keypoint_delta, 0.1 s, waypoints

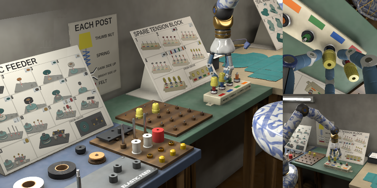R 291 493 1623, 0 100 -1, -57 0 -82, 32, tips 0 -24 146, 21 12 146, -21 12 147. Base. Camera 582, -1 32 95, 100 4 0

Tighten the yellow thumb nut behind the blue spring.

R500500499502500504498500497t500500501i500500500m500500500 B500500500
